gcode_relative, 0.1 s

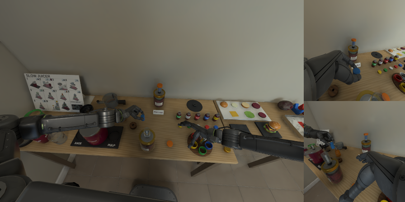R 391 -122 210, -24 71 -66, 95 33 0, 81, tips 13 -21 98, 18 99 100, 4 100 99, -11 100 97, -24 97 79. L 462 103 237, 4 -70 -71, -100 -6 0, 9, tips 13 -24 104, 13 -53 105, 5 -38 53, -8 -36 47, -18 -35 43. Camera 131 9 748, 66 8 -75, 12 -99 0

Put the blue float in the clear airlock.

T2 G91 G1 X-13.8 Y-6.3 Z6.7 A0.0 B-0.1 C-2.8 S0.0
